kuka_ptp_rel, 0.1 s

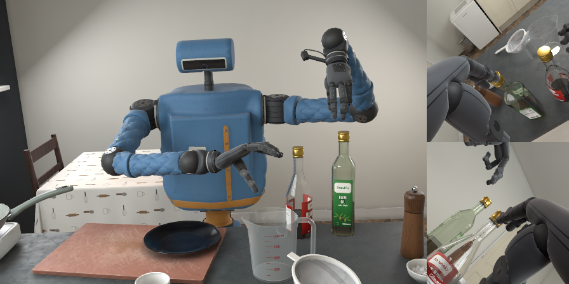R joints 78 13 -76 84 -42 6 100, 570 179 1088, 39 76 -52, -2 57 82, 96, tips 17 -13 122, 29 106 123, 6 107 125, -18 107 121. L joints 94 61 -34 105 77 -113 32, 473 386 1233, 0 0 -100, -100 0 0, 96, tips 17 13 122, 29 -106 123, 6 -107 125, -13 -40 67. Torso joints 331. Camera 1842 123 1484, -97 -6 -23, -5 100 -6

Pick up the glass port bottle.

R: PTP_REL {A1 -1.84, A2 -0.42, A3 0.67, A4 0.17, A5 3.52, A6 -2.12, A7 2.85}
